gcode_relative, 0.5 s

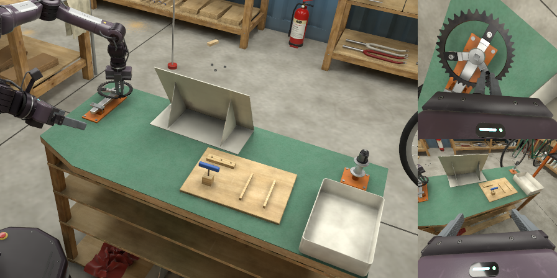R 451 -211 1260, 66 45 -59, 67 -72 20, 110. L 470 507 909, 0 0 -100, 100 3 0, 9. Base. Camera 766 -1221 1992, 6 79 -61, 100 -2 7

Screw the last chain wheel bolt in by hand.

T2 G91 G1 X0.4 Y0.1 Z-0.2 A-0.1 B0.2 C-59.0 S6.0
